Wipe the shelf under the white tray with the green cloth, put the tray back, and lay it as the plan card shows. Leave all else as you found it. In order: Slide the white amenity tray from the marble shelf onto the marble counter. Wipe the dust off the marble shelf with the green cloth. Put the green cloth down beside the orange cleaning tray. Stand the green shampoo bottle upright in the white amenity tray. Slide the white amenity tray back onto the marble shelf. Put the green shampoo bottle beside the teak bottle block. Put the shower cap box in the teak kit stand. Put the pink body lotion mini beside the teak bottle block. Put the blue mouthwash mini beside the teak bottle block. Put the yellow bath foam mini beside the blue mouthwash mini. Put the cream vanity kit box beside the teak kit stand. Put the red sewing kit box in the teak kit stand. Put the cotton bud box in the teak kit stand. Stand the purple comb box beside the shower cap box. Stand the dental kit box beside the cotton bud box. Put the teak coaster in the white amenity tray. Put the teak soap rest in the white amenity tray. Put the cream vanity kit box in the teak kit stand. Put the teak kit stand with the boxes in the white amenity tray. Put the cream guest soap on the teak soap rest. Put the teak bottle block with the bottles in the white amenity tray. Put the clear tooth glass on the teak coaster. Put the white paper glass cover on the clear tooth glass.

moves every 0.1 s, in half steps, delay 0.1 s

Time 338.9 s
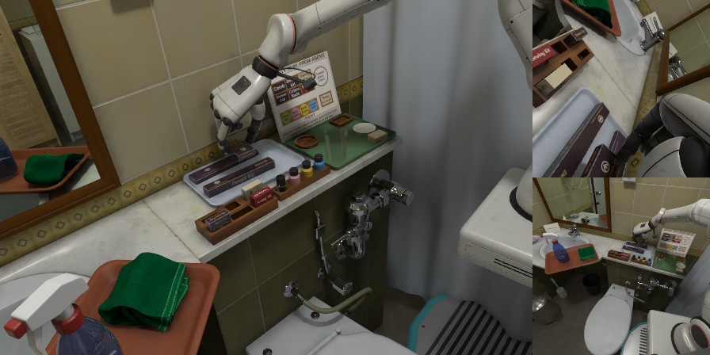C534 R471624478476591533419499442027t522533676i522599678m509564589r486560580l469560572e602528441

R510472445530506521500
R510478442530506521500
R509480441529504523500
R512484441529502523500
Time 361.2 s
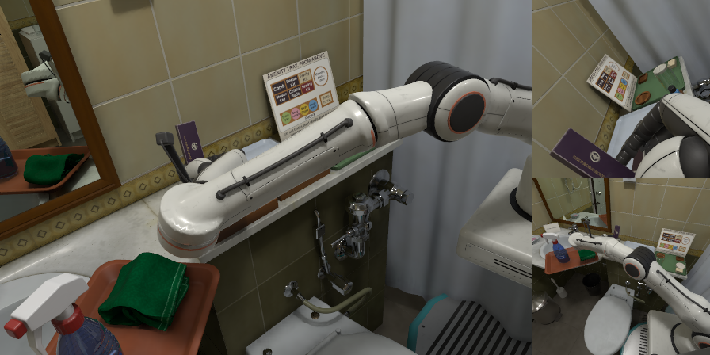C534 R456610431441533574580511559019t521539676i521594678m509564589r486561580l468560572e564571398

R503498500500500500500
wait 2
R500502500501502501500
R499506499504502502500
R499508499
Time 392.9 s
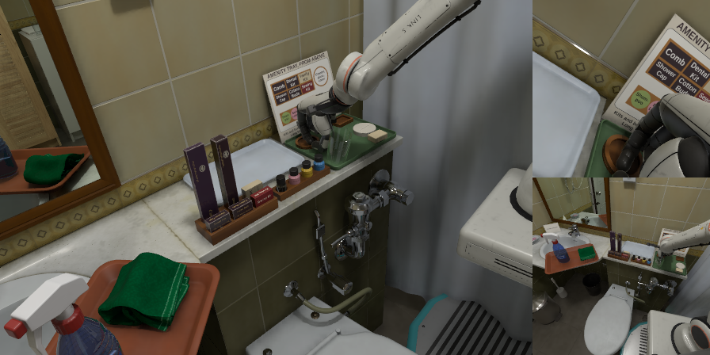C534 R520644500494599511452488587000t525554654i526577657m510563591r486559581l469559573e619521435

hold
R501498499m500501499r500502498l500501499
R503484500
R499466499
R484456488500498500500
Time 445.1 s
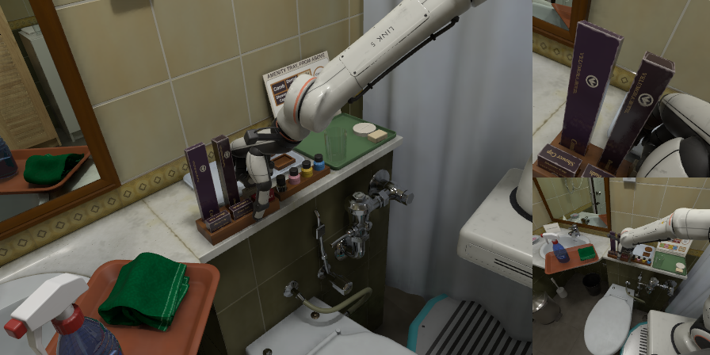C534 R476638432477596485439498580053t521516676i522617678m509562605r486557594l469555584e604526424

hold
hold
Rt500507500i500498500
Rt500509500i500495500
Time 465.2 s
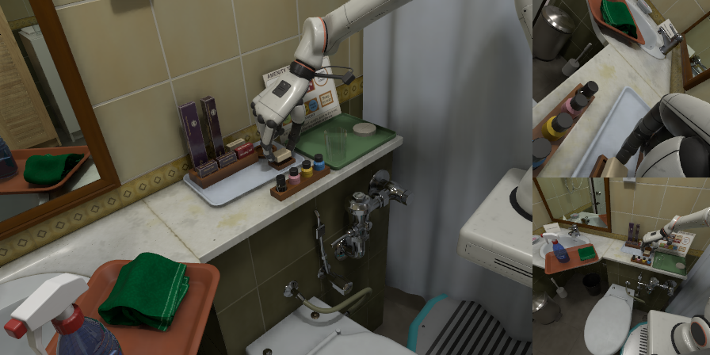C534 R497635482492599512421501438025t521535676i522598678m509564589r486561580l469560572e606528448

R501498501
hold
hold
hold
R501500499
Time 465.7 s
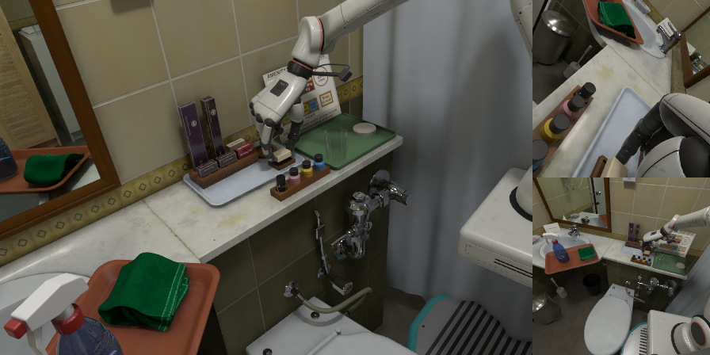C534 R497635482492599511421500439025t521535676i522598678m509564589r486561580l469560572e605529449

R503504497
R504508499
R503510500
R503506500
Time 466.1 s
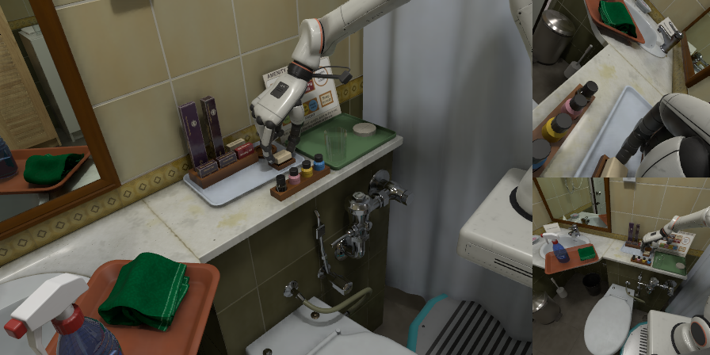C534 R497637482492599511421500439025t521535676i522598678m509564589r486561580l469560572e604529449

hold
hold
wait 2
Rt500505499i500494499
Rt499500500i500499500
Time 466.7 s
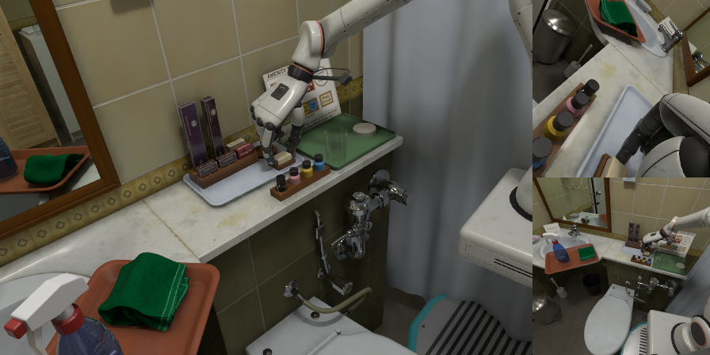C534 R497637482492599511421500439025t521535676i521598678m509564589r486561580l469560572e604529449

Rt500499500i500501500
Rt500499500i500502500
Rt500498500i500502500
Rt500497500i500503500
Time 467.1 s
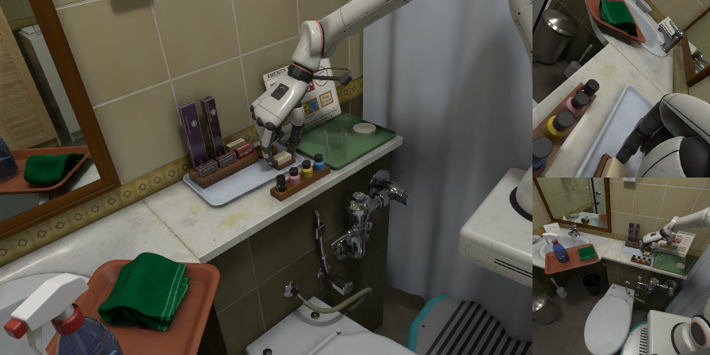C534 R497637482492599511421500439029t521533677i521600678m509564589r486561580l469560572e604529449

Rt500495500i500504500m500498506r500497504l501497503
Ri500504500m500497510r500498504l500498504
Rm500498511r500497509l501497508
Rm500500509l500499505
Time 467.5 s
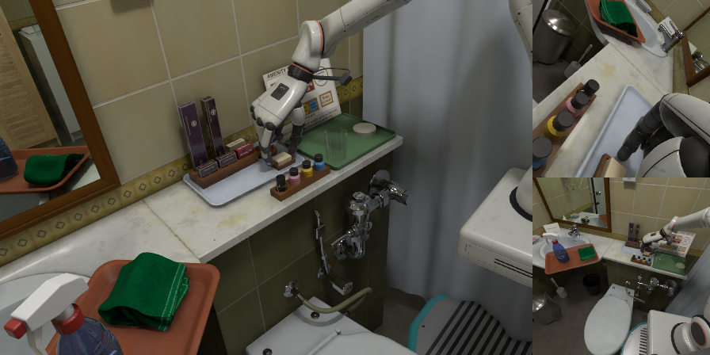C534 R497637482492599511421500439034t521528677i521605678m509561599r486558585l469557577e604529449

R503492500r500500505
R503480497m500500503r500500503l500500502
R503464497m500500502r500500503l501499504
R503456497r500500503
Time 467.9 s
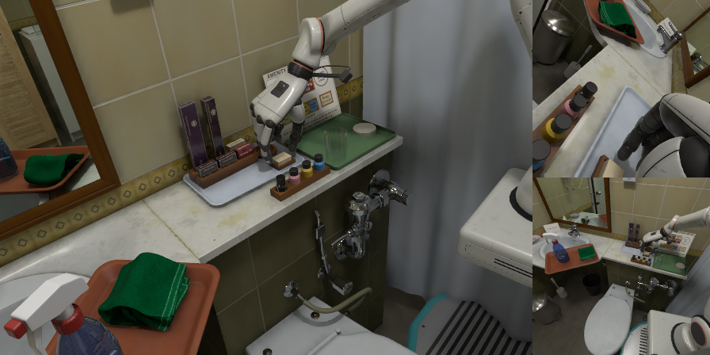C534 R497632482492599511421500439034t521528677i521605678m509562605r486557592l469555583e606528448

R503462500r500500502
hold
hold
R503498500
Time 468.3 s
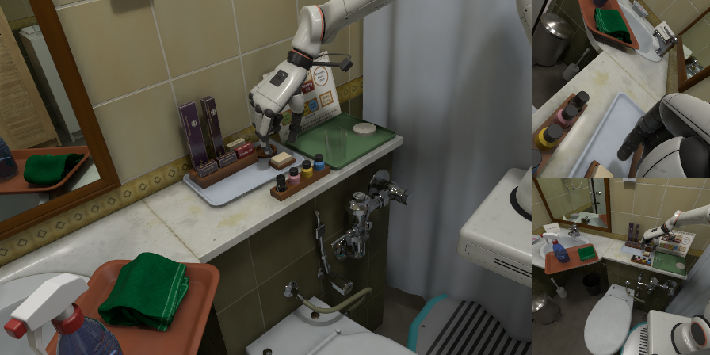C534 R498629482492599511421500439034t521528677i521605678m509562605r486557594l470555584e607527447

hold
hold
R503488497500504497500t501502500i500497500
R503478495500510494500t501504499i501495499
R502476490502516490500t500502500i500498500
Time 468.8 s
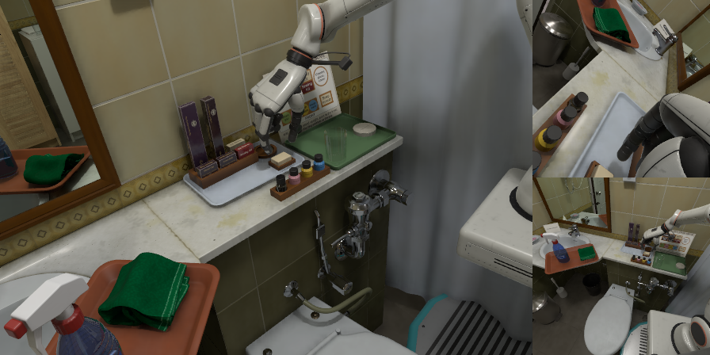C534 R498626481496599511418503443030t521531676i522602678m509562605r486557594l470555584e608527446

R505482488501522486500t500503500i500497500
R505486485499528484500t500500501i500501500
R504486483501530483500
R505486482502532485500t500499500
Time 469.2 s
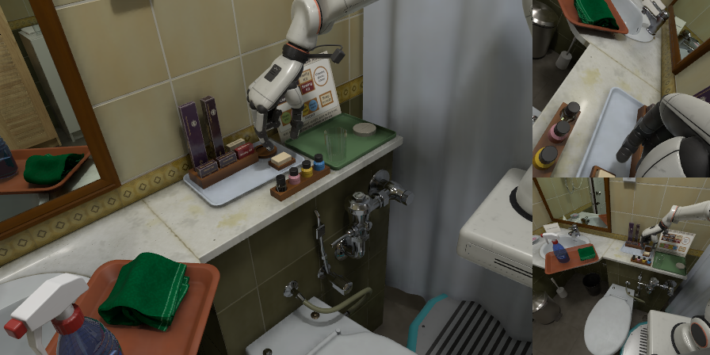C534 R499624478509599511410512459030t521531677i522602678m509562605r486557594l470555584e608526443

R507488483504534486500i499500500
R507490483505534490500
R507492483505534490500
R508494482505534493500
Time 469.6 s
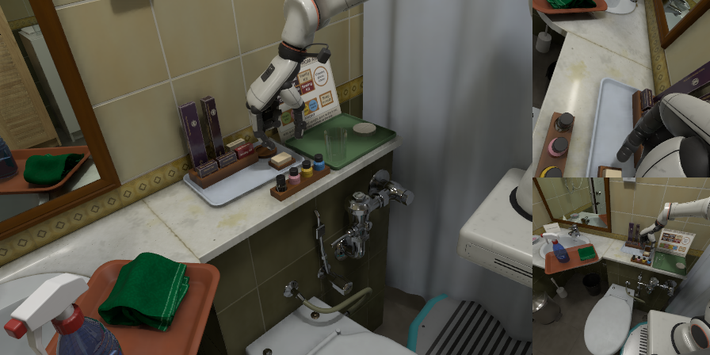C534 R501622475520597509404522485030t521531677i521602678m509562605r486557594l470555584e610524439

R508496482506536495500
R511496482506536497500
R508494482507534499500
R511498482506534500500
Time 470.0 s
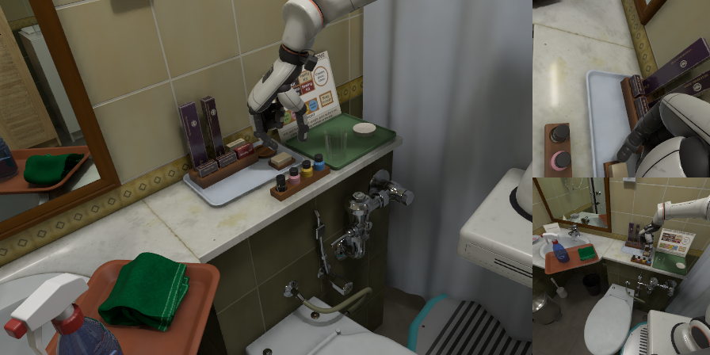C534 R503621471525597506404524512030t521531677i521602678m509562605r486557594l470555584e613523435

R511498482507536502500
R512498481507536505500
R512500481507534507500
R512500481507532510500
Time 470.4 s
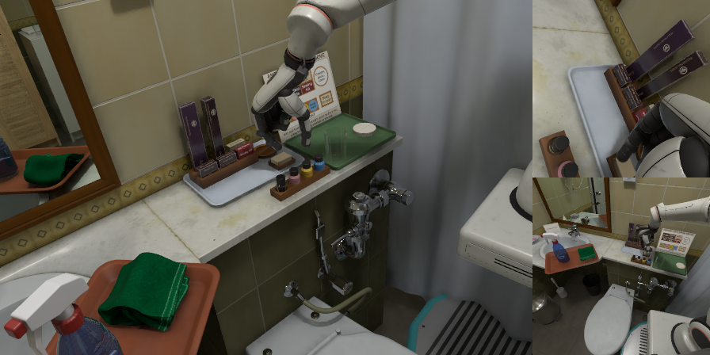C534 R505622466522597504411519542030t521531677i521602678m509562605r486557594l470555584e617521432

R512502481508532512500
R514504479508532515500
R514506479506532516500
R517508480503530519500
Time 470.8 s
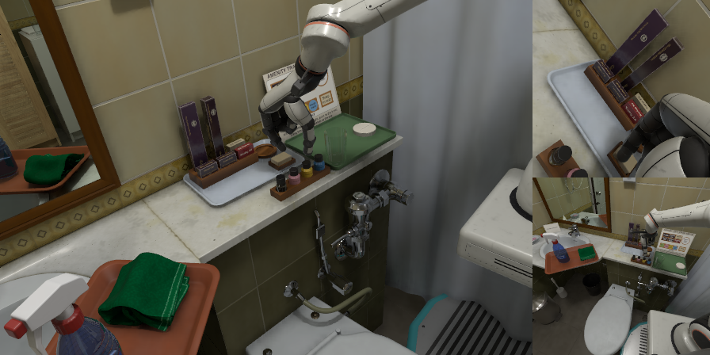C534 R507623462511599504423506563030t521531677i521602678m509562605r486557594l470555584e623520428

R515510481503528521500
R515514484503526519500
R512518484501522516500
R509524489499516511500
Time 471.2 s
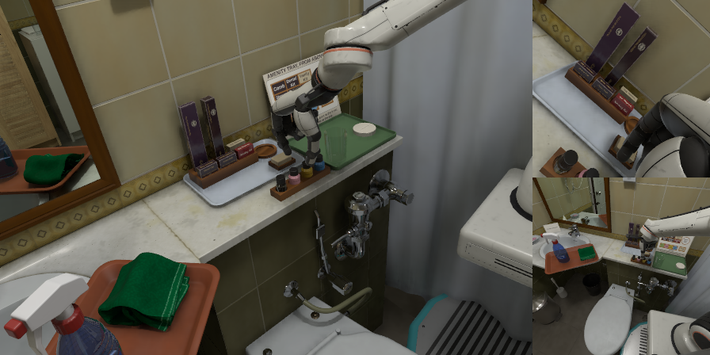C534 R508626459499600504434496575030t521531677i521602678m509562605r486557594l470555584e628519427

R504526496500508506500
R503518500500504503500
R503506500
hold
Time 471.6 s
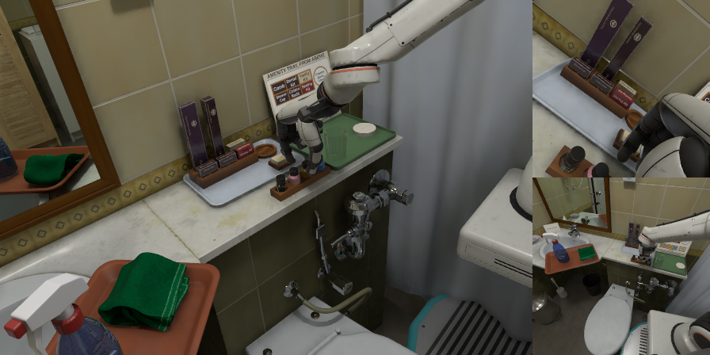C534 R509630458496600504437494578030t521531677i521602678m509562605r486557594l470555584e627519426

hold
R501512501
R500526503501500499500
R500534503
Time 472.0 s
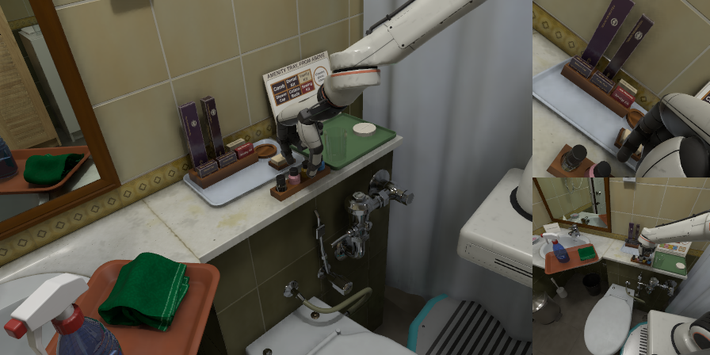C534 R509633458497600505437494578030t521531677i521602678m509562605r486557594l470555584e625519427

R501534501
R503528500
R503522500
R503510500
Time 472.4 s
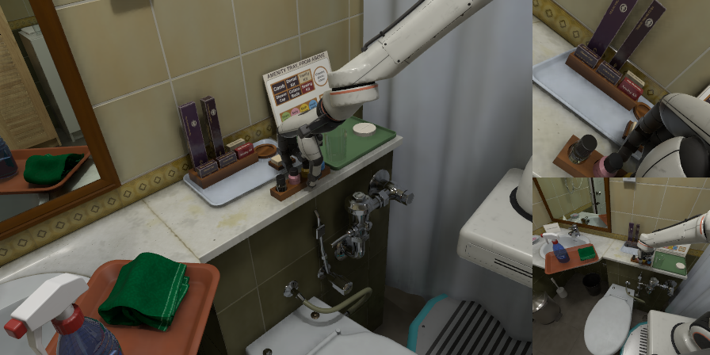C534 R508640458497600505437494578030t521531677i521602678m509562605r486557594l470555584e621520427

R503502500
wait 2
Rt500503500i500498500
Rt500505500i500496500
Ri500496500
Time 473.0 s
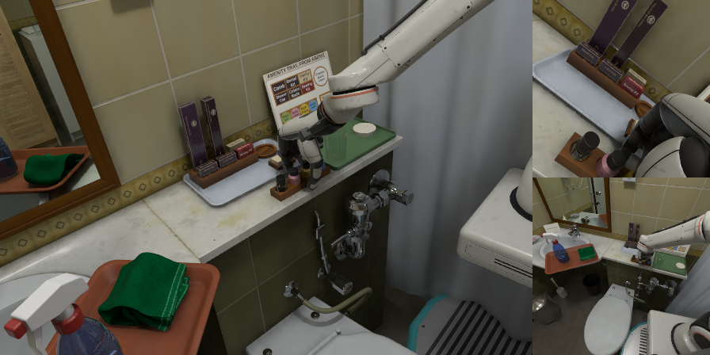C534 R509640458497600505437494578028t521533677i521601678m509562605r486557594l470555584e621520427

Rt500505500i500495500
Rt500504500i500496500
Rt500504500i500495500
Rt500504500i500495500
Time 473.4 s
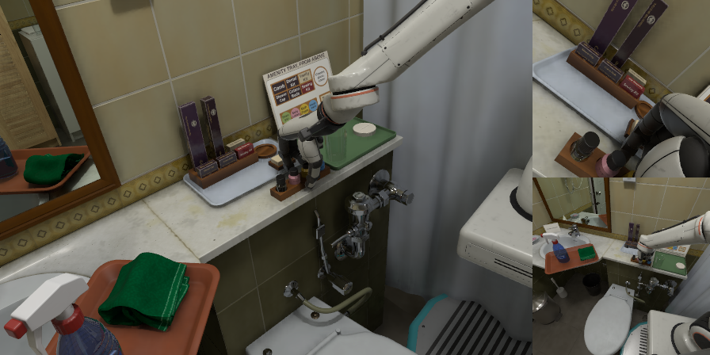C534 R509640458497600505437494578020t522538677i522596678m509562605r486557594l470555584e621520427

Rt500499500i500499500
Rt500507498i501492498m500500499r500500499l500501499
Rt501516496i502484496m500500495r500500496l501501497
Rt502523494i503479494l501501496
Rm500500495r500500496l501501496
Rt502522494i503479494m500500496r500500496l501501496
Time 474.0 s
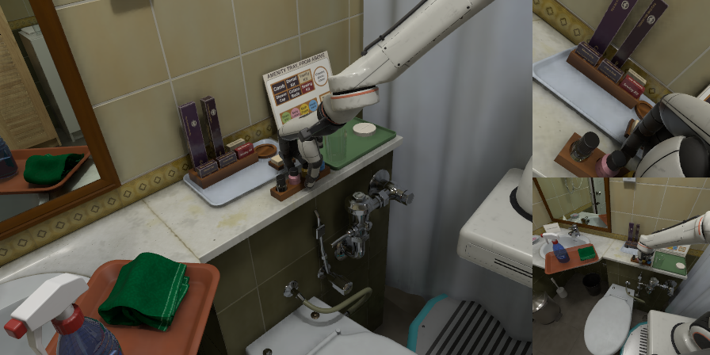C534 R509640458497600505437494578017t522540676i522593678m509562600r486557590l470556581e621520427

Rm500500496r500500496l501501497
Rm500500496r500501496l500501497
R501494501m500500496r500501496l500501497
R501478501m500500496r499501496l500501497
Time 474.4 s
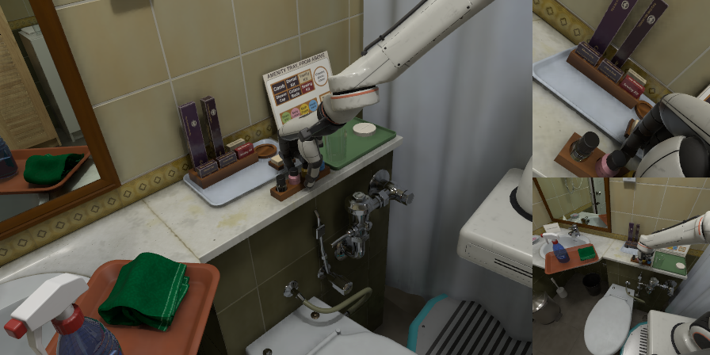C534 R509640458497600505437494578016t522540676i522593678m510562595r486558585l470558576e621520427

R499460501m500500496r499501496l500501497
R477450504
R451452509499502499500m500502498r500502498
R426464513
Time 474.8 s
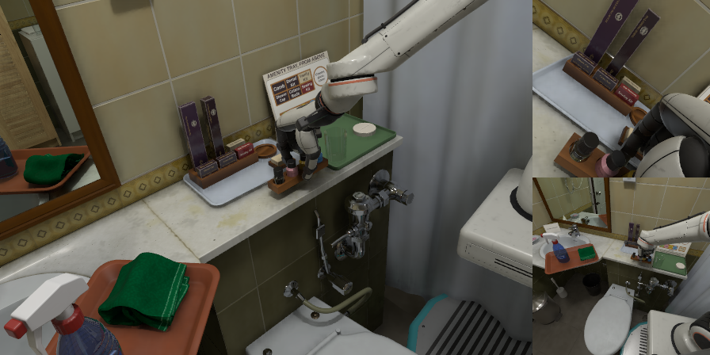C534 R505632459497600505437494578017t522540676i522593678m510562591r486559581l469559573e621520427

R407478516500502500500
R400496517
R401506516500502503500
R416520514
